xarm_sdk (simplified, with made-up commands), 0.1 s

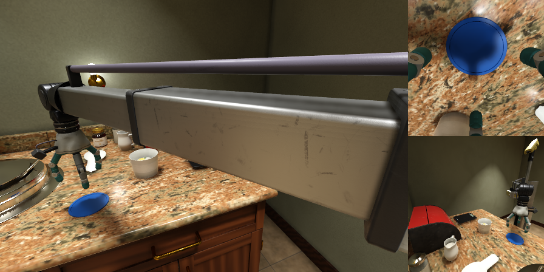R 268 932 1012, 1 0 -100, 45 89 0, 108, tips 0 -62 147, 53 31 147, -54 31 147. Camera -63 361 1330, 86 38 -35, 40 -92 -3
arm.set_servo_cartesian([268.1, 931.9, 1011.5, 179.8, 0.2, 153.0])
arm.set_gripper_position(646)
arm.move_thumb(0.0, -62.4, 147.2)
arm.move_index(53.4, 31.0, 146.9)
arm.move_middle(-53.6, 30.9, 147.1)

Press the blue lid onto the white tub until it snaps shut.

arm.set_servo_cartesian([268.1, 932.2, 984.9, 179.8, 0.3, 153.0])
arm.set_gripper_position(648)
arm.move_thumb(0.0, -62.6, 147.1)
arm.move_index(53.4, 31.1, 146.7)
arm.move_middle(-54.0, 31.0, 147.0)
